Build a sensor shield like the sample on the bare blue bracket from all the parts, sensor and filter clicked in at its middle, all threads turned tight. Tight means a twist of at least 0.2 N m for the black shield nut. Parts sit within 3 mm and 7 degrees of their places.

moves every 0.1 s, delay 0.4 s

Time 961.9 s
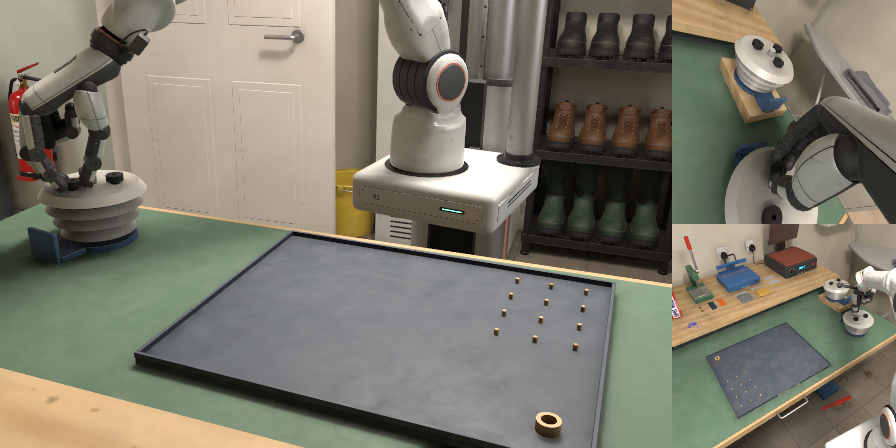C521 R397584507501600500403501477014t520546676i533581678m509581677r486558582l470558575e509484574

R500499502500515499500
R501499501501515500500t510527491m499485493r500502499
R501499501501516500500
R501499501500516500500t513528491
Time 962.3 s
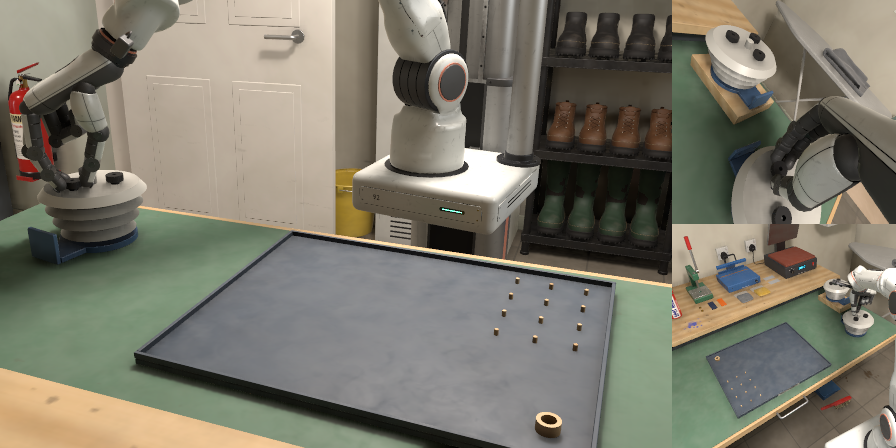C521 R397584506501600499400501500014t517546676i533581678m509582678r486560580l469559573e508486571

R501499500500516500500
R500499499501515500500
R500500499501515499500
R501500500500516499500t515528491i497487495
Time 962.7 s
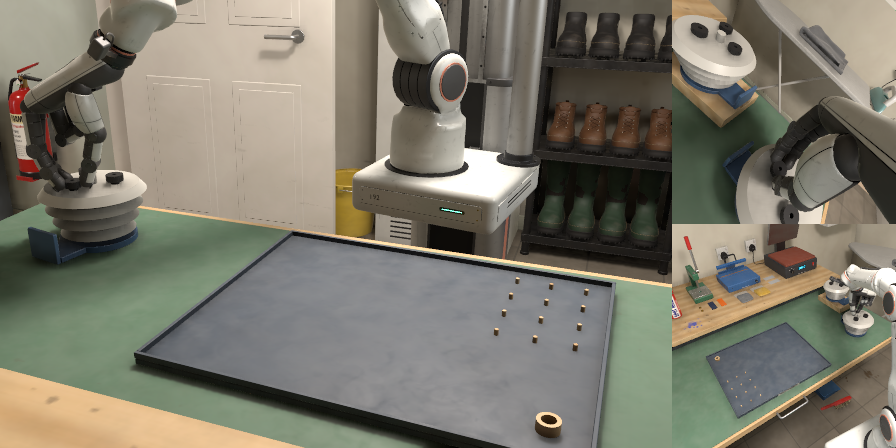C521 R397584507501600499403501523013t515546675i533581678m509581678r486561579l469559572e507488568

R501500500500516500500
R501500500500515500500t518528491
R501500500500511499500
hold
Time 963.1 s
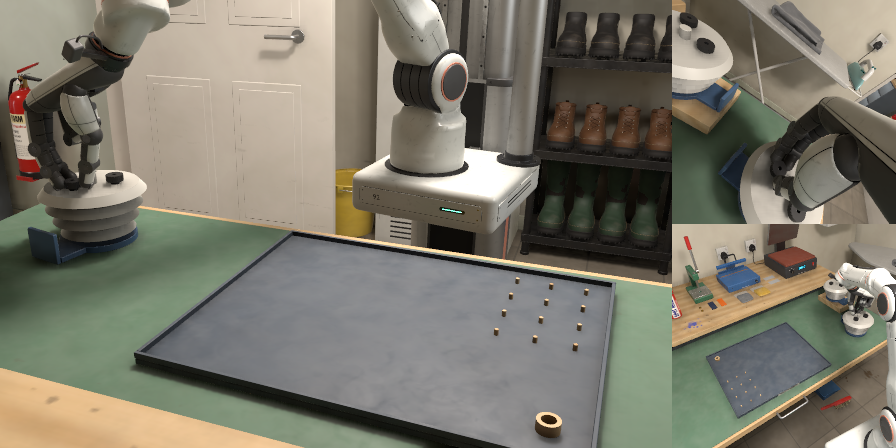C521 R397584507501600499410501544012t514546675i534580678m509580677r486561579l469559572e504491563

hold
Rt511526491i497489495m499487494
Rt505512497i499495498m500494498
R501499501t499500500i500501500m501500500
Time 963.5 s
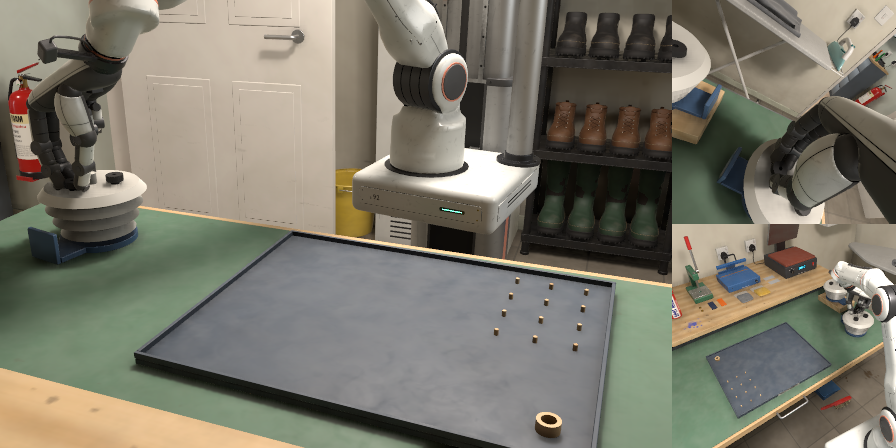C521 R397584507501600499418501557013t520546676i534580677m509581678r486561579l469559572e502494560

Rt500499500m500501500
Rt500498500i500502500m500501500
Rt501498500i500502500m499502500
Rt501497500i500504500m500504500
Rt502492500i500511500m500512500r500498506l501497504
Rt502492500i500513500m500512500r500498505l500498504
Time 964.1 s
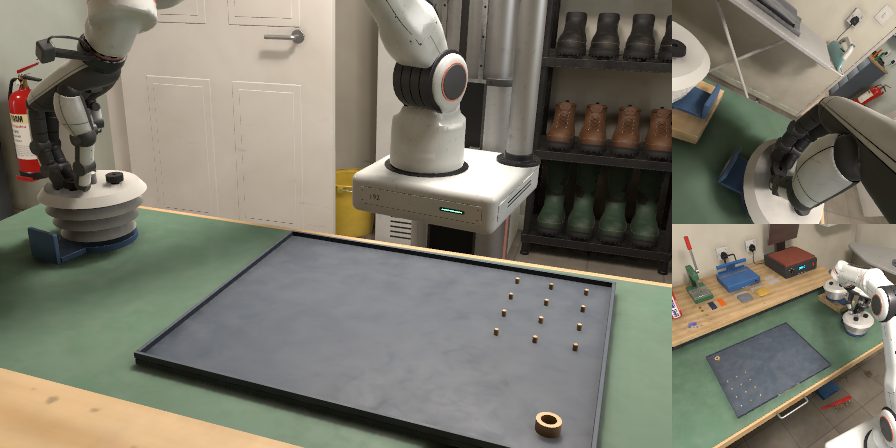C521 R397584507501600499418501557017t519544676i534582678m509583678r486561579l469559572e502494560

Rt502494500i499512500m500510500r500497509l501497508
Rt501500500i499507500m500506500r500499506
Rt500504500r500500505l501500503
Rm500501500r500500503l501500502
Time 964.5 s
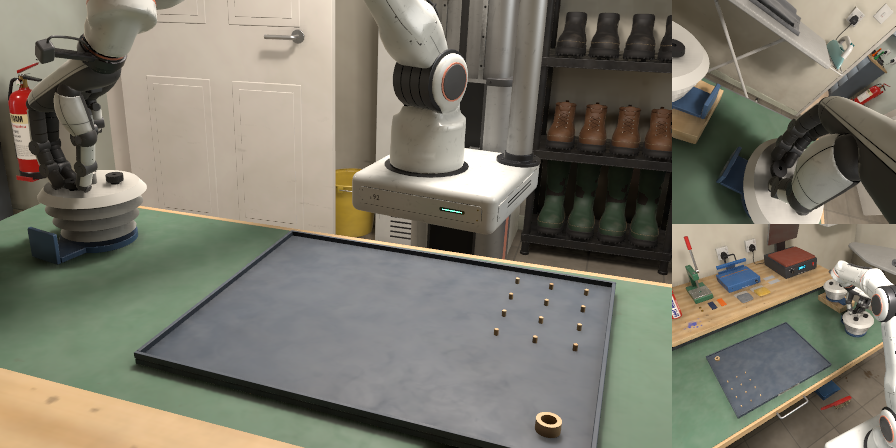C521 R397584507501600499418501557030t520538676i534589677m509591678r486560582l469557575e502494560

R501499501500496500500i500499501r500500503l500500503
R501499501500490500500t500505499i500501500r500499503
R501499501500484501500t501515496i500494499m500493498r500500499l500500499
R500499500500480501500t502526492i499488497m500488496r500500496l501501496
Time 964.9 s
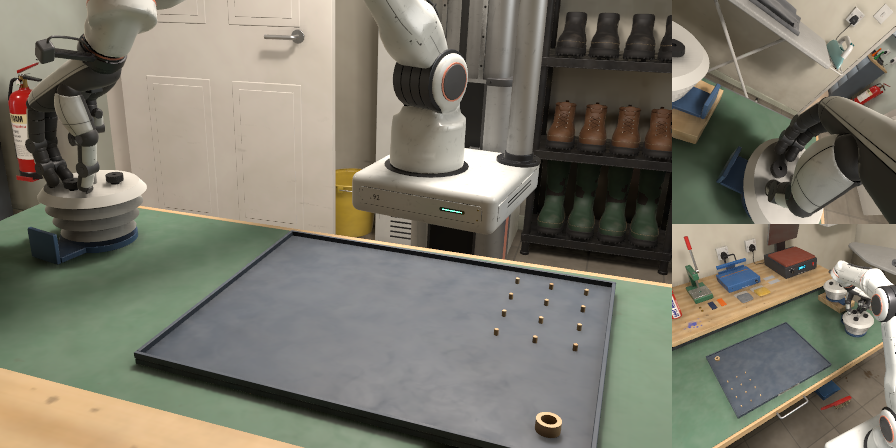C521 R397584507501600499418501557040t521537676i533598677m509598677r486558590l469556581e502494560

R500499500500478500500t502524493i499488497m500488496
R499498501500476500500t502519494i499492498r500500496l501501496
R499499502499476501500t500509498i500497500m500495500r500500496l501501497
R499499501499477501500t498502500i500501501m500499501r500501496l501501497
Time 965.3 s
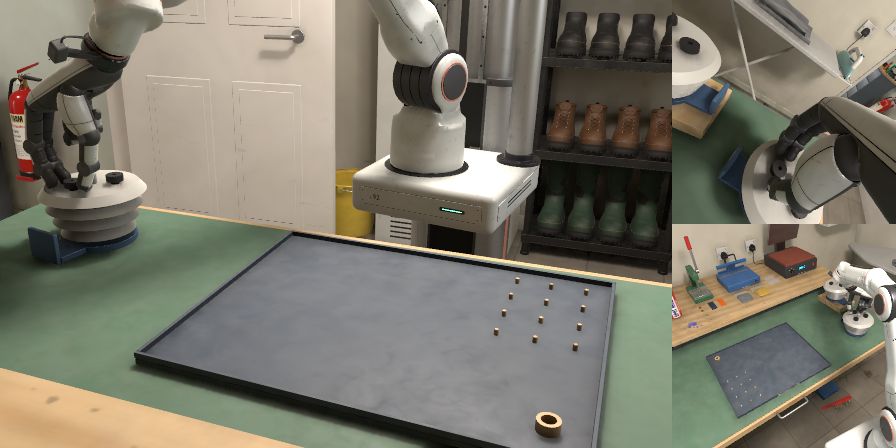C521 R397584507501600500409501542028t522545675i533596677m509594676r486558592l469556582e505490564

R499499501499477501500t496495502i501505502m500503502r500501496l500501497
R499500501499477500500t495494501i501506501m500504501r499501496l500501497
R499500503499480500500t497495501m500504501
R499500503499484501500t497493501i501501501m500502501r500499506l500498505
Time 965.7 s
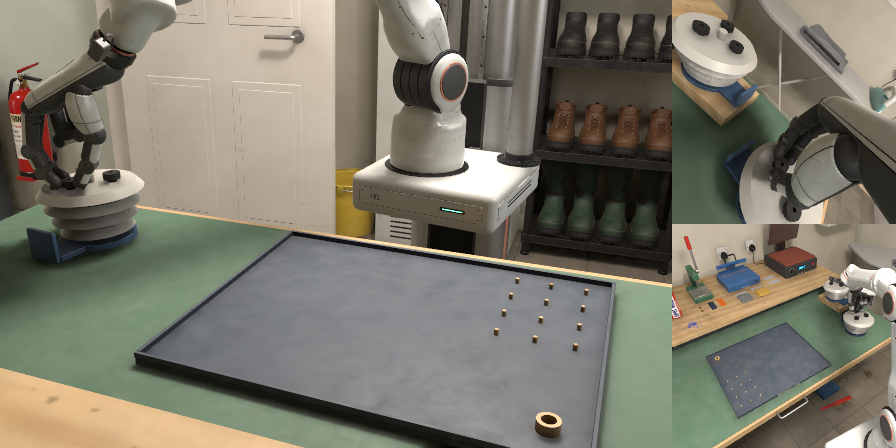C521 R398584507501600501400501508016t525552674i533589676m509589675r486558586l470557577e508486570

R499500502499490501500t498493501
R500500501t498493501
Rr500500503l500500502
R501500501500500500500t499496501r500500503l500500502
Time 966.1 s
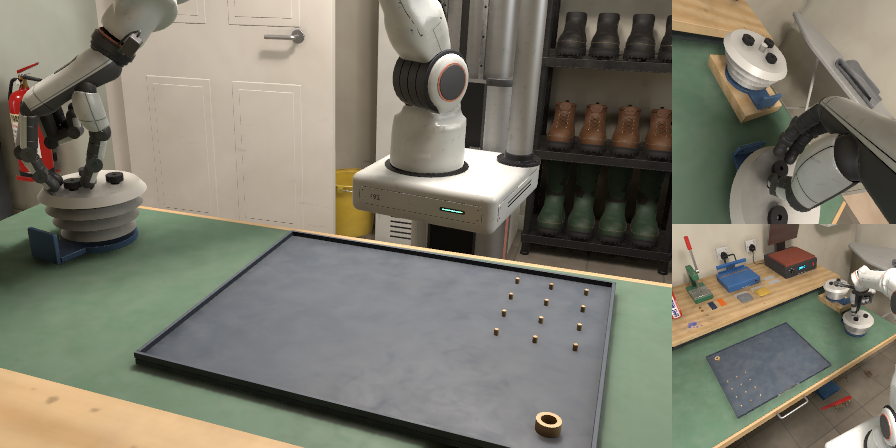C521 R397584506501600501403501477028t522544676i533594677m509593677r486559582l470558574e508484574

Rl500500502
Rt500499500i500498500r500500504l501499504
R501501502t500505500i500495500m500496500
Rt501506500i500494500
Ri500494500m500495500
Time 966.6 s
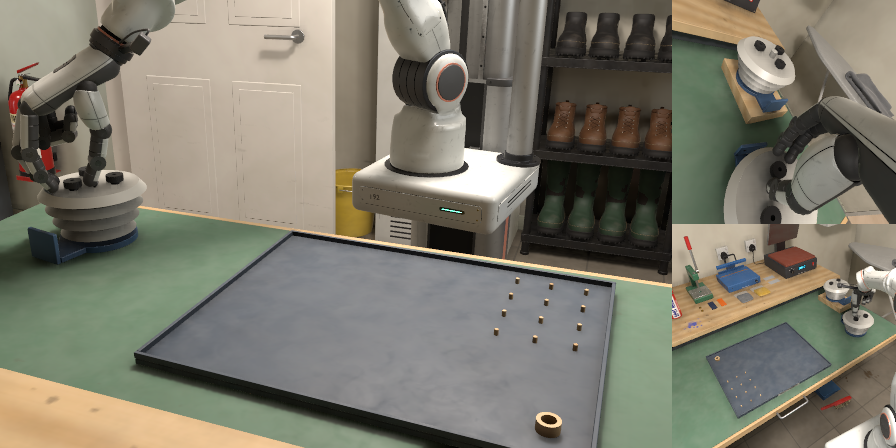C521 R397584506500600501404500471034t521538677i534594678m509593678r486558591l469556582e508484575

Rt500506500i500494500m500496500
Rt500506500i500494500m500496501
Rt500506499i500494499m500495500
R500502501t500504499i500497500m500495500
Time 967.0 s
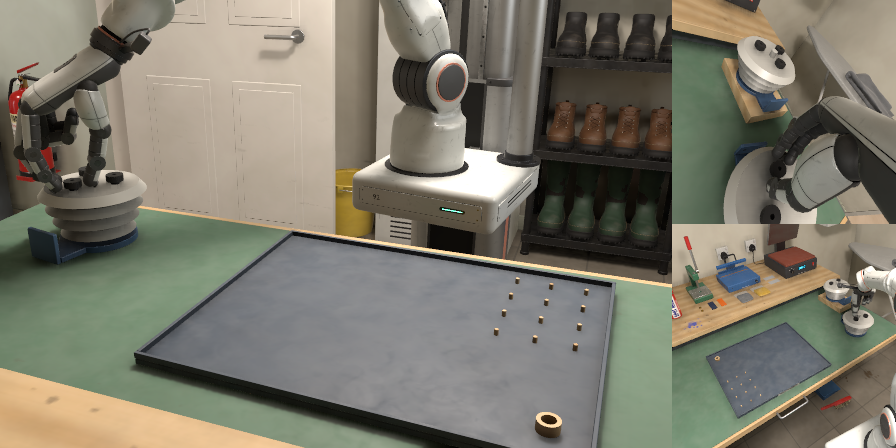C521 R397584507501600501404501471026t521541677i534588678m509589678r486558594l470555585e508484575

Rt500502499i499499499m500494499
Ri499500500m500495500
Rt500505499i499497499m500499499
Rt502517496i499491498m500495497r500500497l500501498
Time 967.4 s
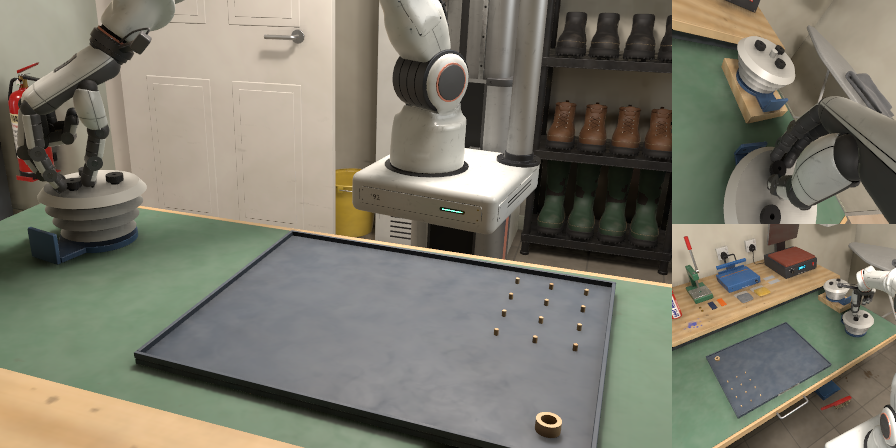C521 R397584507501600501404501471018t521544677i535583678m509584678r486558594l470555585e508484575

Rt503528492i498486496m500491495r500500496l501500496
Rt503532489i497485495m499487494r500500496l501501496
Rr500500496l501501496
Rt503532489i496484494m499487494r500500496l501501496
Rr499500496
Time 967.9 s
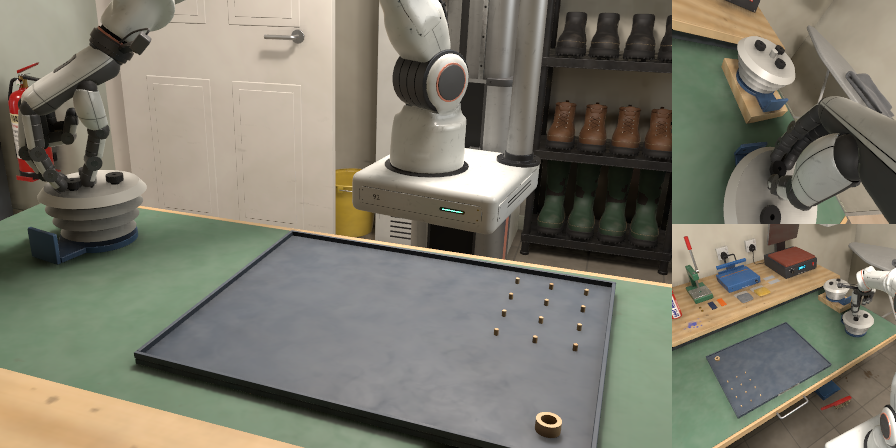C521 R397584507501600501404501471014t521545677i534581678m509581677r486558592l470556583e508484575

Rr499501496l500501497
Rr500501496l500501497
hold
Rr500501496l500501497
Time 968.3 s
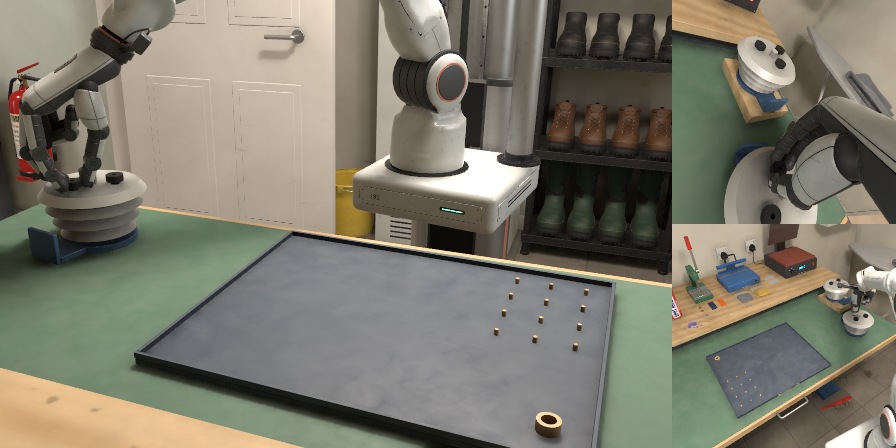C521 R397584507500600500404501471013t521546677i534581678m508581677r486557587l470557578e508484575

hold
hold
Rr499502498l500501499
hold
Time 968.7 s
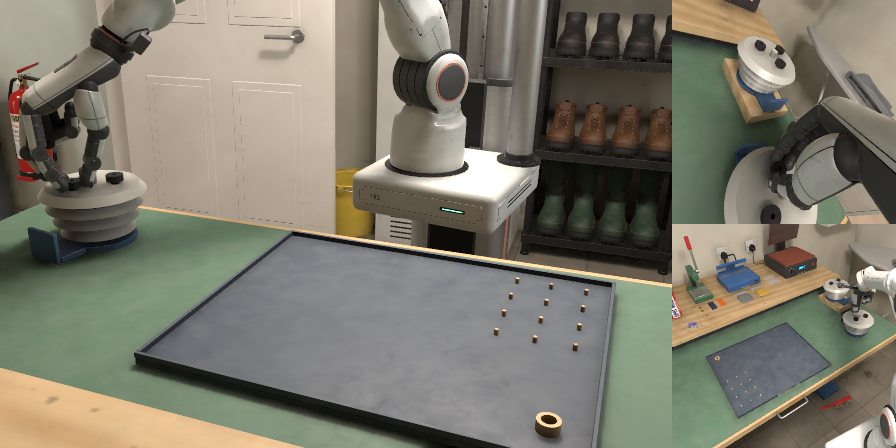C521 R397584507500600500404501471013t521546677i534581678m508581677r486558583l470558574e508484575

hold
R500501501500502500500
R500501501500508500500
R500501501500513500500
R501500501500515500500
R501500501501515500500
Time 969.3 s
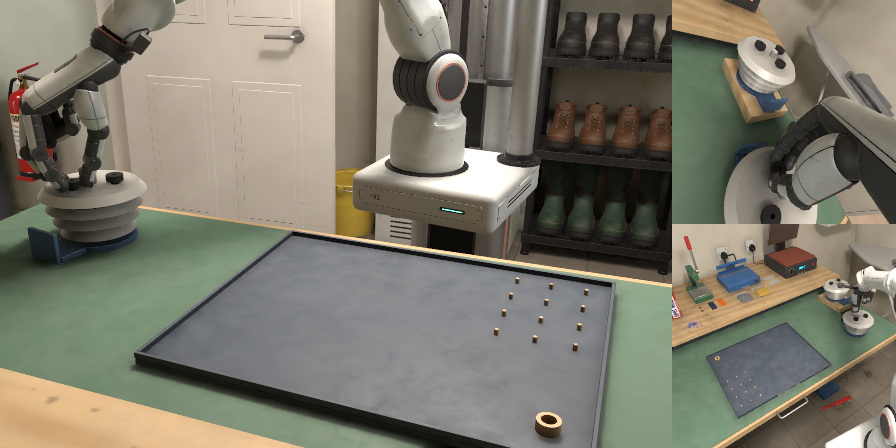C521 R397584507501600500404501472013t521546677i534581678m508581677r485560580l469559572e508484575

R500500502501515500500t508531489m499485493r500501499
R500500502500516500500
R501499502500516500500
R501499502501516500500t512531489m500484493
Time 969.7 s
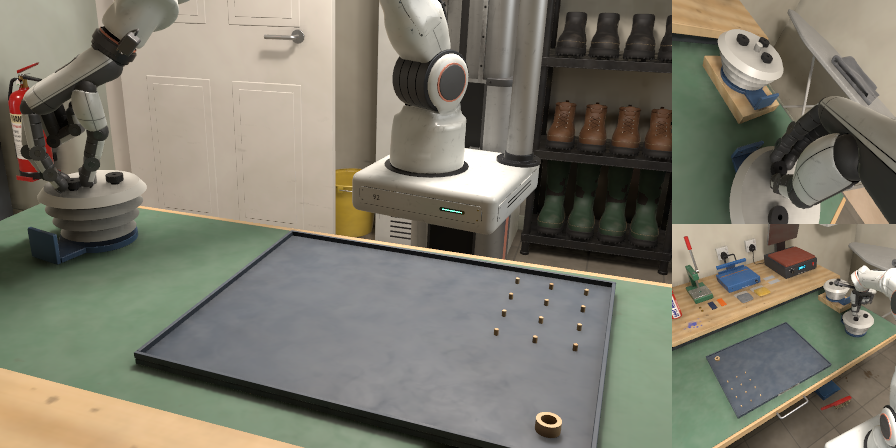C521 R397584506501600500400501491013t517547676i534580678m508582678r485560580l469559572e508485572

R501499501501516500500
R501499501500515500500t515531489
R501499501500511500500
R501499500500507500500t517531489m498482492
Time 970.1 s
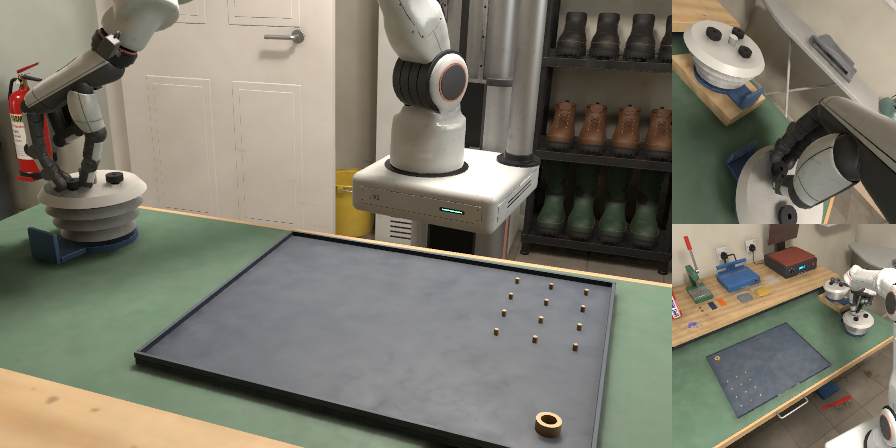C521 R397584506500600499401501514013t514547676i534579678m508583678r486561579l469559572e507487569

R501499500500506500500
R501499501500498500500t518531489
hold
Rt519532489
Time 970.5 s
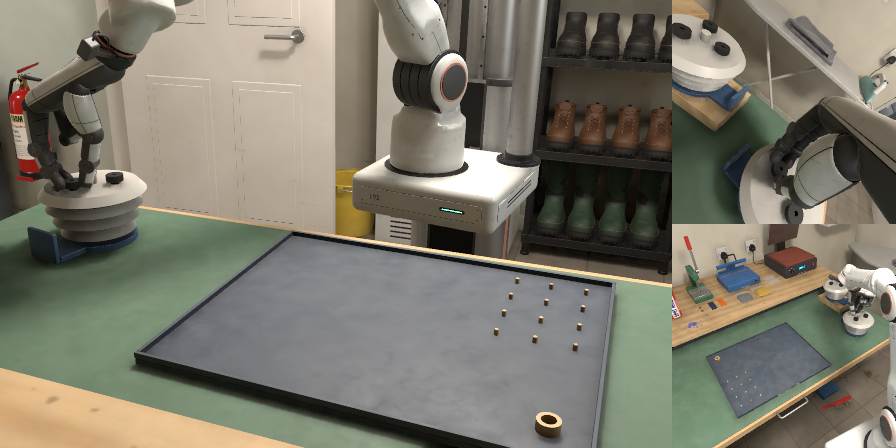C521 R397584506500600499404500529013t513547676i534579678m509584678r486561579l469559572e506488566

hold
hold
R501499501500505500500t519532489i496485494
R501499501500511500500
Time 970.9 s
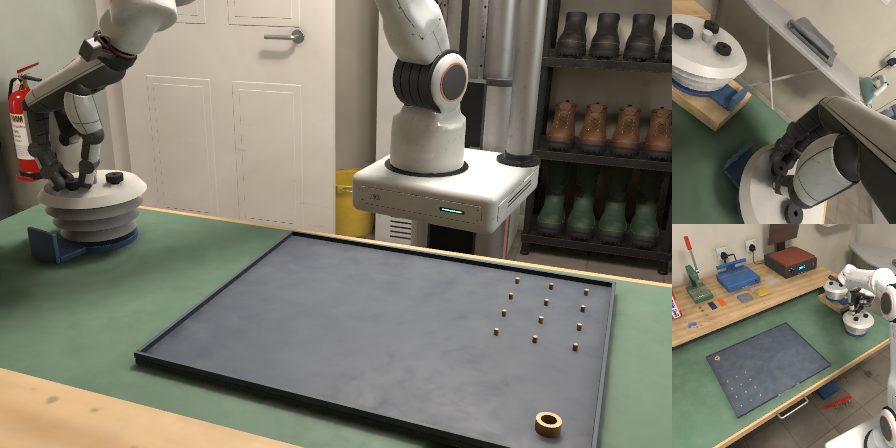C521 R397584506500600499404500526013t515547676i534580678m508583678r486561579l469559572e507488567

R501499501500513500500t520532489i496484494
R501499501500511500500
R501499500499508500500
R500499500499506500500t521532488i495483493
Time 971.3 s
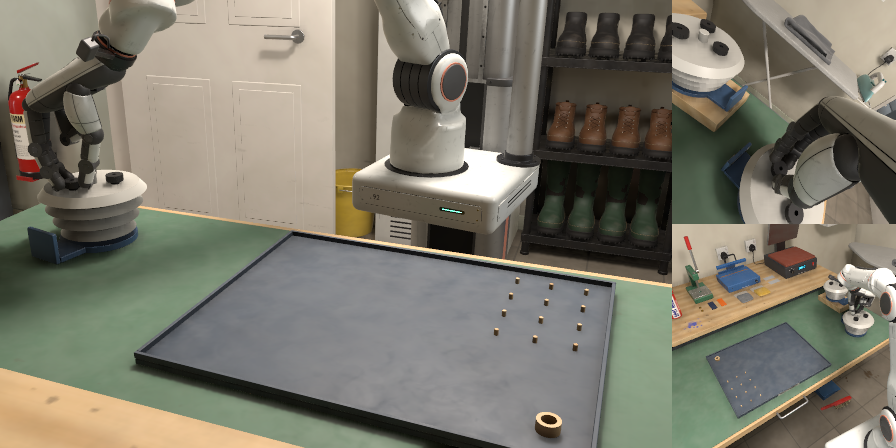C521 R397584507499600499406500533013t515547676i534580678m508583678r486561579l469559572e506489566

R500499499500506500500m500487494
R500499499500506500500
R500499500500508500500
R500499500500512500500
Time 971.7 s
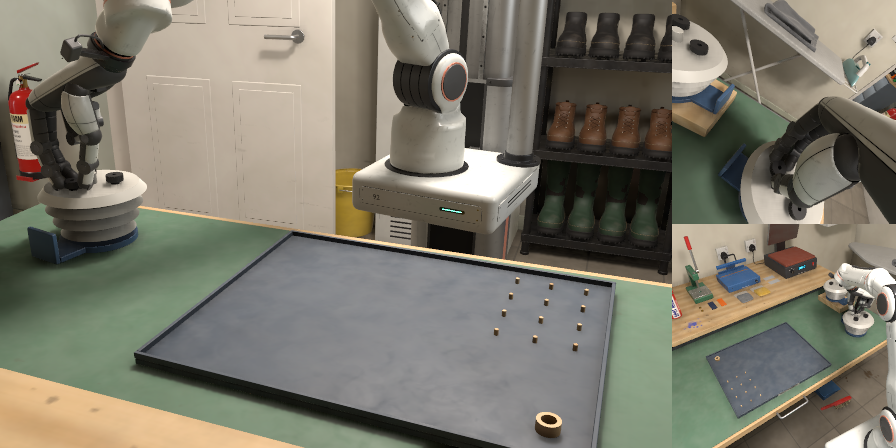C521 R398584507499600498410500544012t517547677i535581679m508579677r486561579l469559572e505490564

R500499500500515500500i495480492
R501499501500517499500
R501499502500517500500t507531488i496481492
R502500502500517500500t501527490m500486493
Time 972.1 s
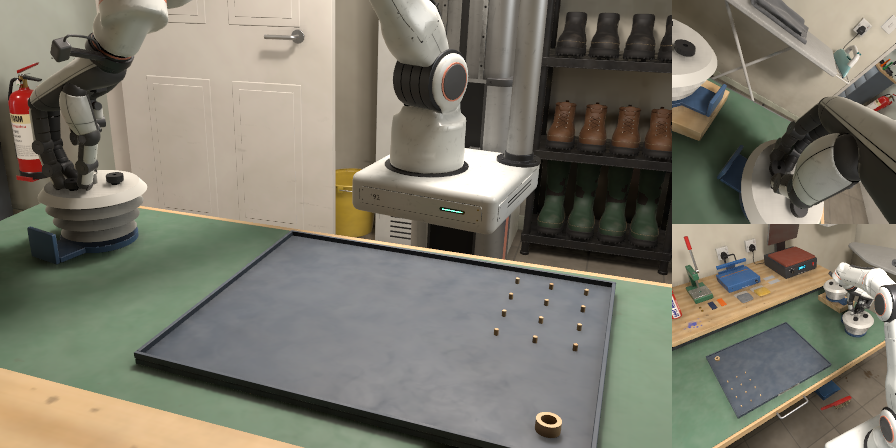C521 R398584507499600498416500555012t525547677i534581679m508580677r486561579l469559572e503493561

R503500501500517500500t487520493i498487495m500487494
R502500500500516499500
R502501500500513499500t486514495i498488496m500489495
R503501500500507499500i497487495
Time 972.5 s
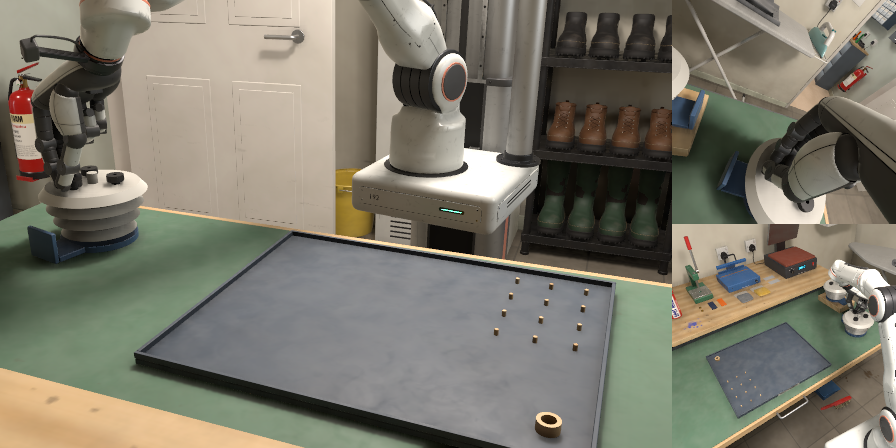C521 R397584507498600498432500573000t539564671i533576677m508577676r486561579l469559572e499498557

Rt487514495i497485495m500490496
Rm500490495
Rt487515494
R501499500500500500500t487516494i497484494m499490495
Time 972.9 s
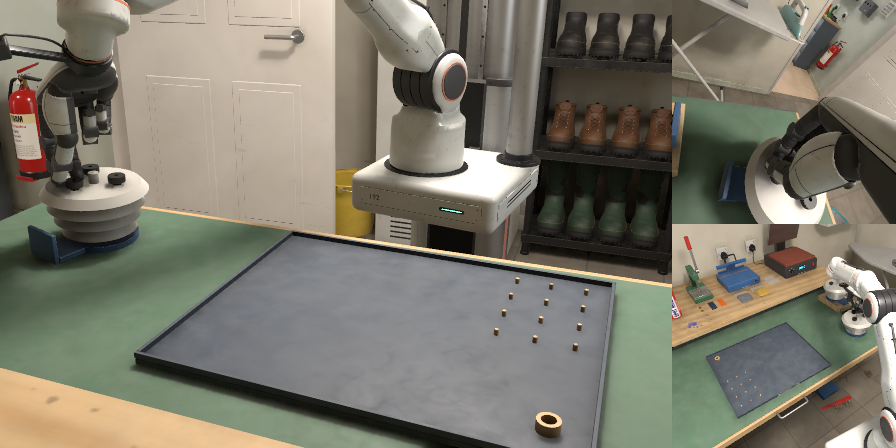C521 R397583507497600498447500585000t538564671i534577678m508575676r486561579l469559572e496503553

hold
Rm499490495
Rt488517493m499490495
R501499501500500500500
hold
Rm500490495
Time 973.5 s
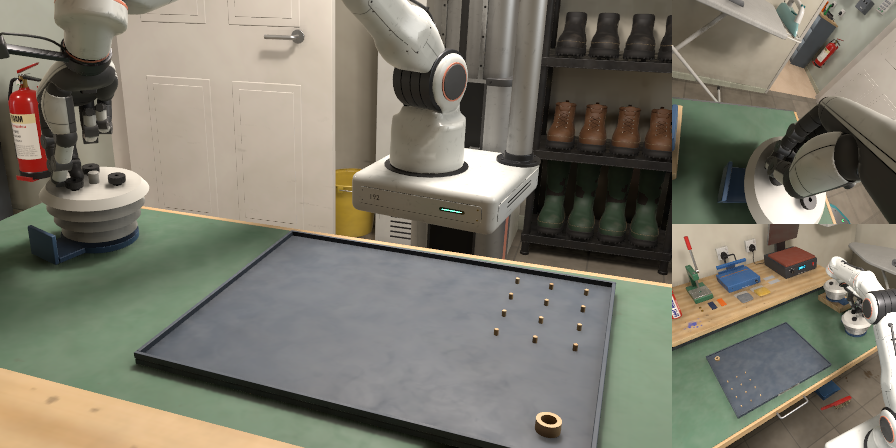C521 R396583508497600498447500585000t538564673i534577678m509573676r486561579l469559572e495503553

Rt488516493
Rt488515492i496485494
R502499499t491512493i497488495m499492495r500500501l500500501
R504501498500499499500t490498498i499500498m500503498r500499502l501498505
Rt490479503i501514502m500511501r501497509l502495507
R504501498t489472504i501519502m501520502r501495509l501497510
Rt488472505i501517502m500519503r500498510
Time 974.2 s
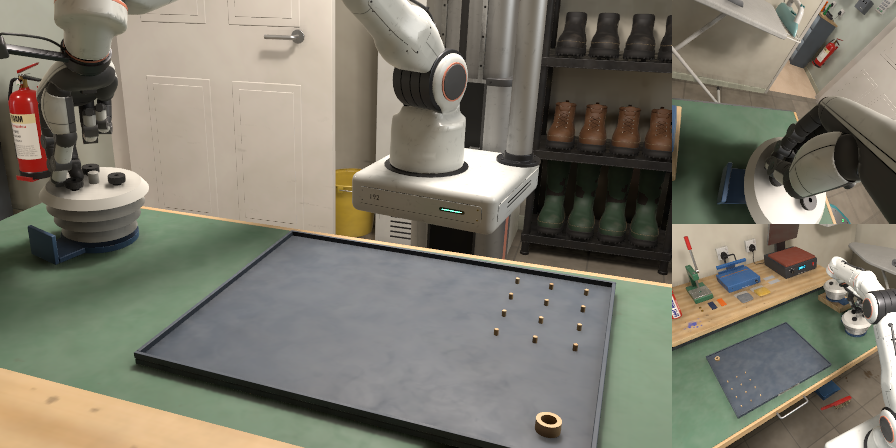C521 R396583508497600498448500585000t537563672i533576678m509572676r486561579l469559572e495503553

R505504500t486476505i500510500m500511502
Rt485481504i500503499m500503500r499500503l501500502
Rt483483505i500500499r499500502
Rt481483504i500498499r500500501
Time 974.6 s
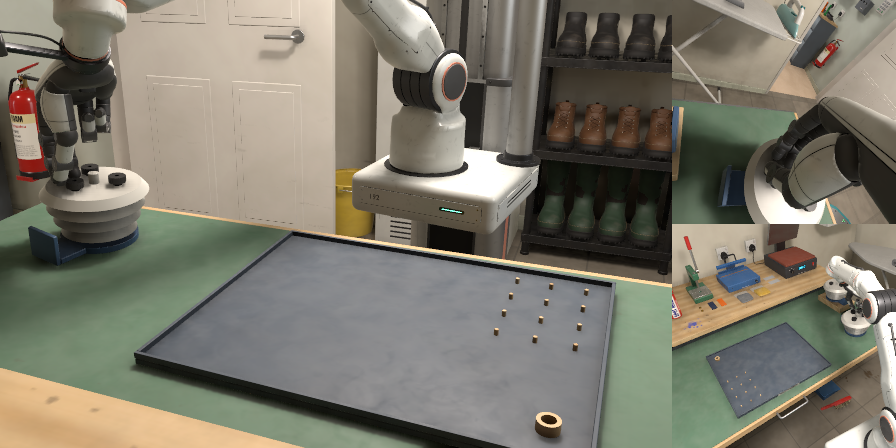C521 R396582507497600498447500585022t535549672i534594680m509591677r487556590l469556582e495503553

Rt479486503
Rt477490502
Rt476494500i500499500m500501501
Rt476496499m500501501
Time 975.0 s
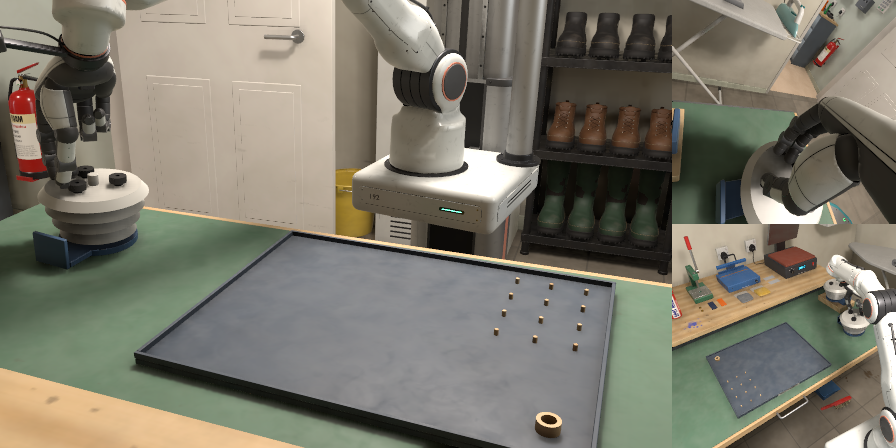C521 R396581507496600497448501585035t532538676i533596679m509593677r486557593l470556584e495503553

Rt475498498
Rt475500499i500499500
Rt477501498
Rt481501498
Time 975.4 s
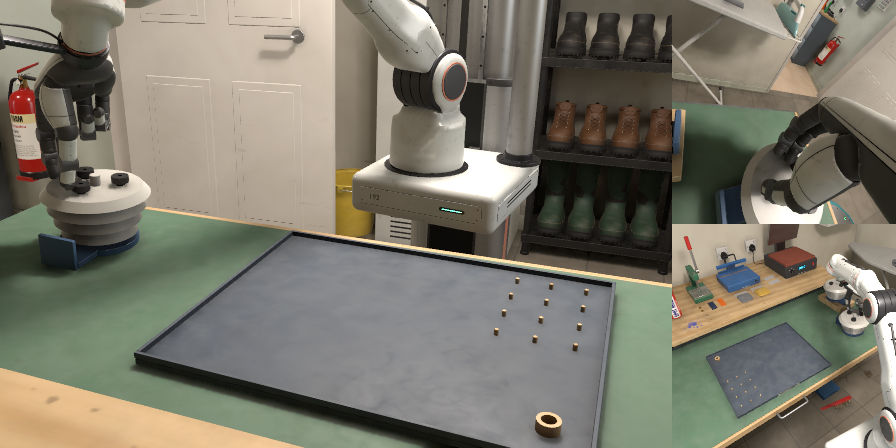C521 R396581506497600496448501585038t526534678i533594678m509593678r486557593l470556584e495503553

Rt487502498
Rt491503498
Rt496505498
Rt503505499
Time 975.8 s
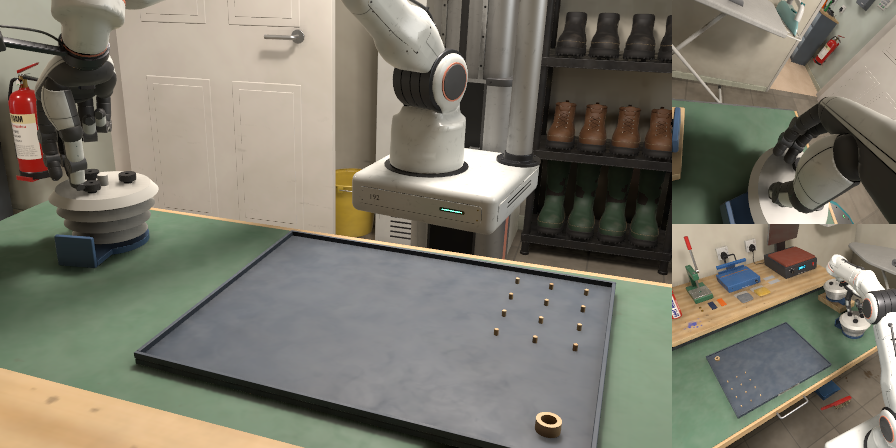C521 R397582506497600497448502585038t511535678i533594678m509594678r486557593l470556584e495504553

Rt505505499
R500500501t507505499
R498498500
R498498499t509500501
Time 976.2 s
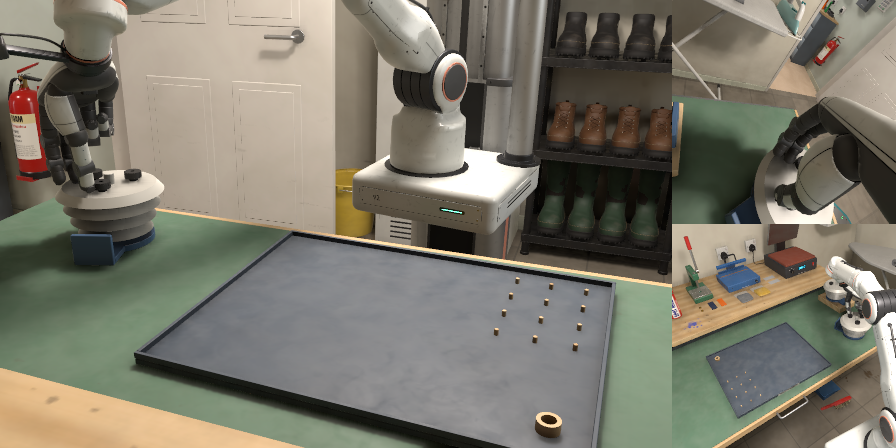C521 R397584507498600498448501585036t507536676i533594678m509594678r486557593l470556584e495504553

R498498499t508498501
R499498499t507498501
R500498500
hold
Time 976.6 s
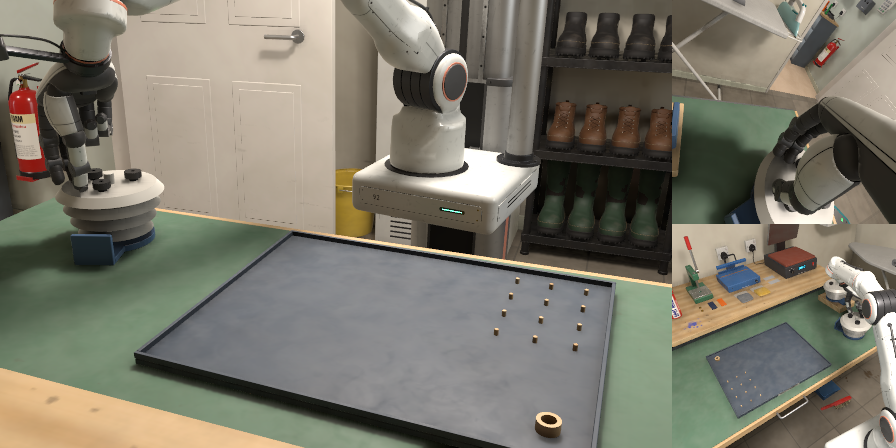C521 R396584507498600498447500585031t515541676i533594678m509594678r486557593l470556584e495504552

hold
R501494501500495500500
R501490501500489500500
R502488501500482500500
R503490501500476500500
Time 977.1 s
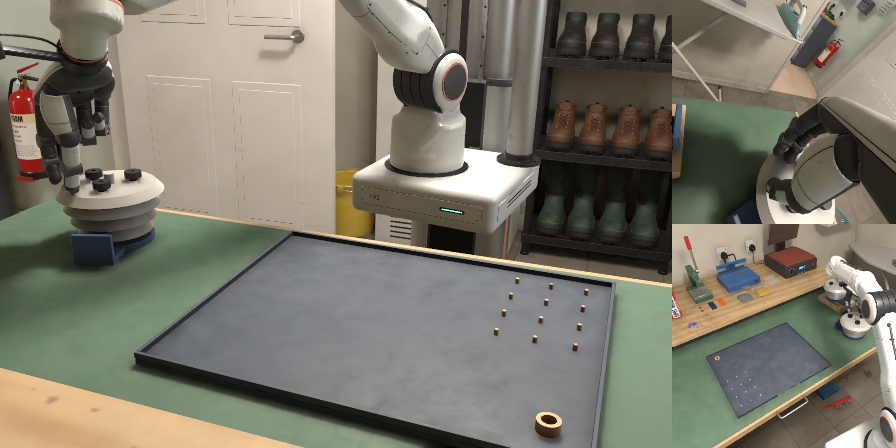C521 R396583506498600498447500585033t521539677i533594678m509594678r486557593l470556584e495505552

R504490500500474501500
R506491500500473501500
R507493500500473500500
R508495501500473500500
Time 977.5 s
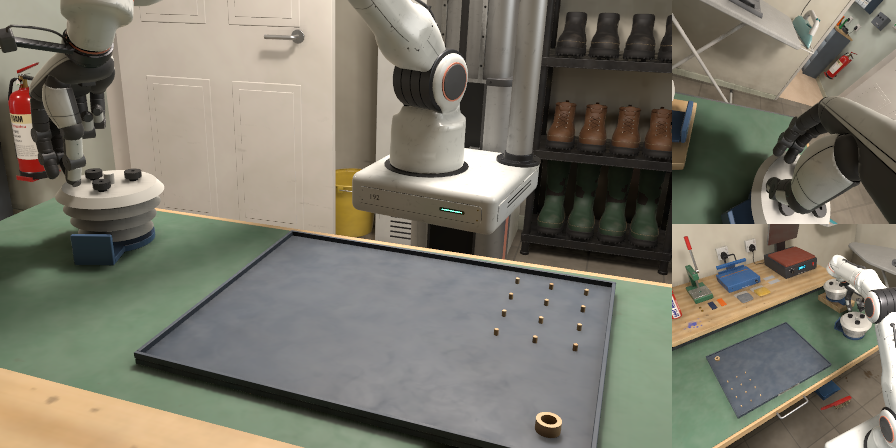C521 R396580506499600498431500572033t521539677i533594678m509594678r486557593l470556584e500497558

R510497500499473501500
R511498500499473501500
R510499500500474500500
R508500500500473500500
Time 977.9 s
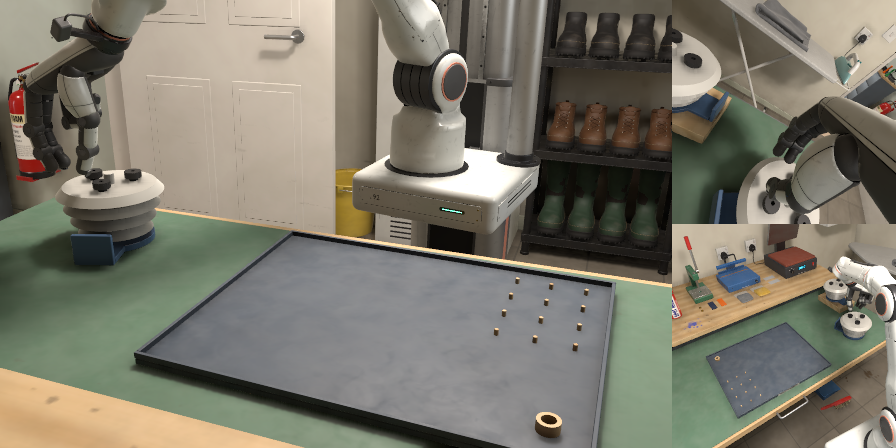C521 R398577506500600499408500539033t521539677i533594678m509594678r486557593l470556584e508488567

R507500500499472500500
R507499501499473499500
R506499501499476500500
R505499501499477500500
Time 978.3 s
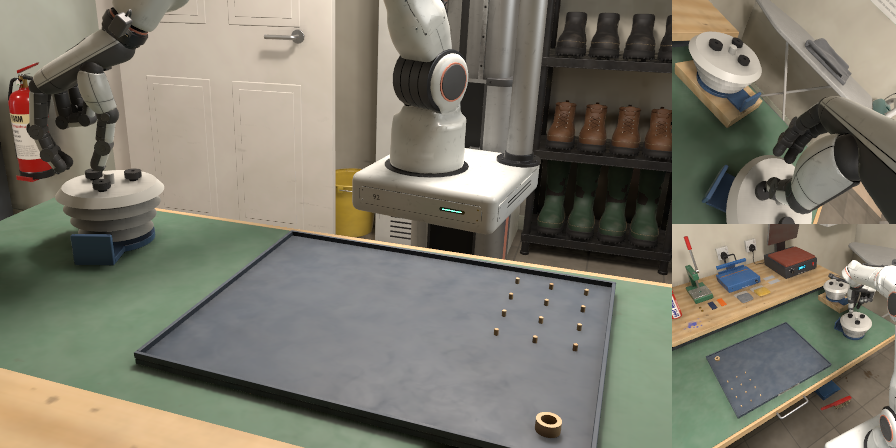C521 R403577505500600500400500499033t521539677i533594678m509594678r486557593l470556584e513482574

R506500501499477500500
R505500501499477499500
R505500500499479499500
R504499500499483500500
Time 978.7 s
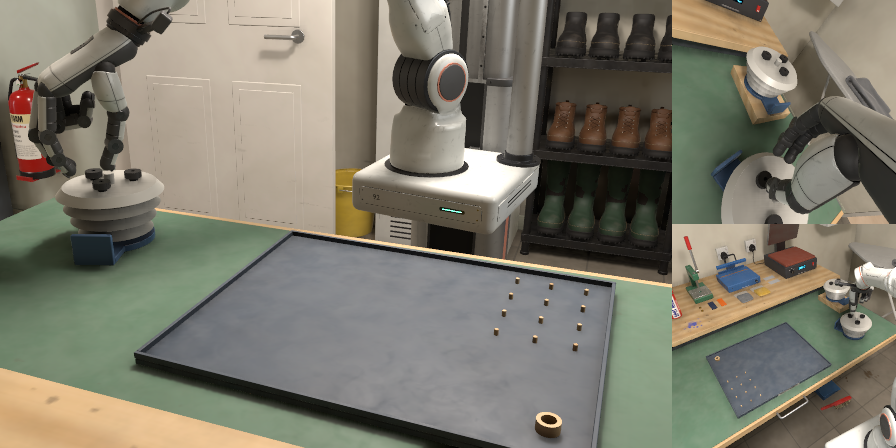C521 R405577505500600500408500461033t521539677i533594678m509594678r486557593l470556584e515481579

R503499500499489500500
R502500501499495499500
R501500501
hold
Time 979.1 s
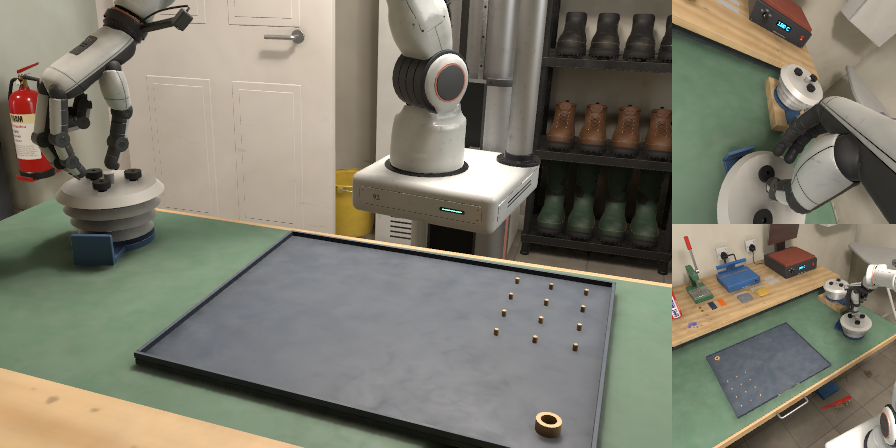C521 R407577505500600501426501433033t521539677i533594678m509594678r486557593l470556584e513481581

hold
R503506499500499500500
R504512499
R504515499
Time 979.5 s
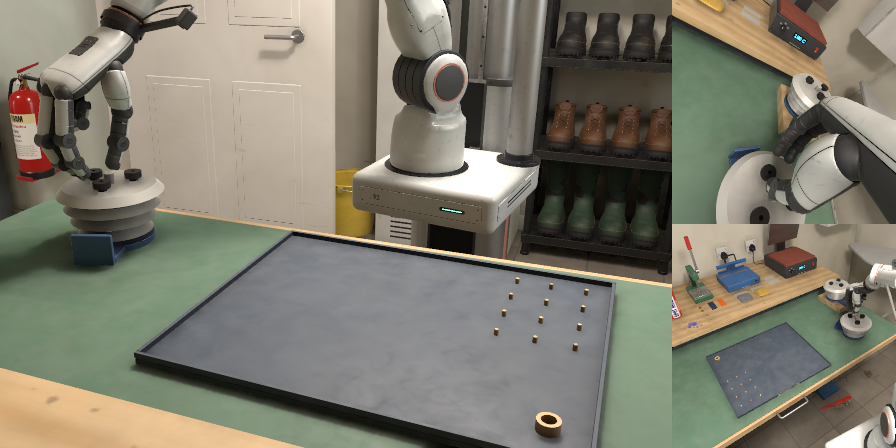C521 R408578505500600500431501428033t521539677i533594678m509594678r486557593l470556584e512481581

R501511500
R501507501
hold
hold
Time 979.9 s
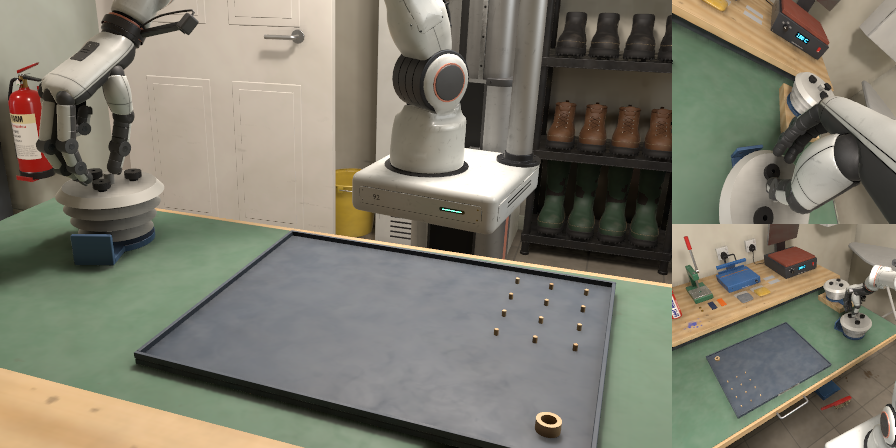C521 R408581505501600500431501427033t521539677i533594678m509594678r486557593l470556584e512482580

R501500500
hold
Ri500501500
hold
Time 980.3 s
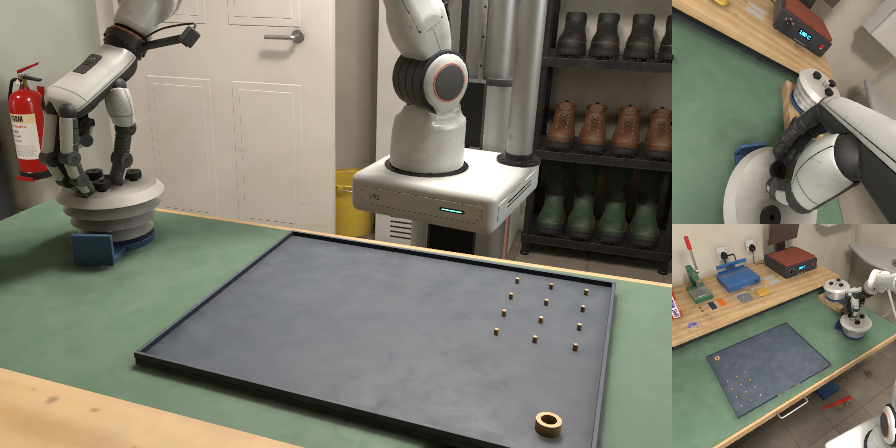C521 R408584505501600500431501427033t521539677i533593678m509594678r486557593l470556584e511482580

Rt500499500
hold
Rt500503500i500497500m500497500
R501500501t500505500i500495500m500495500
Ri500494500m500494500
Rt500505500i500494500m500494500
Rt500504500i500494500m500494500
Rt500505500i500494500m500494500
Rt500500499i500494500m500494500
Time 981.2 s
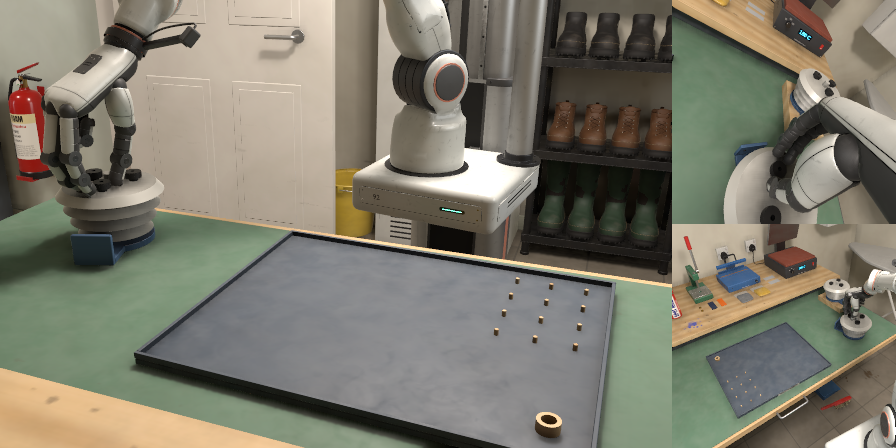C521 R409584505501600500431501427026t521542677i533589678m509589678r486557593l470556584e511482580

Ri500494500m500499500
Rt500508498i500497499m500497498
Rt502520495i499494497m499493496r500501497l500500497
Rt503531491i498489495m499487494r500500496l501500496
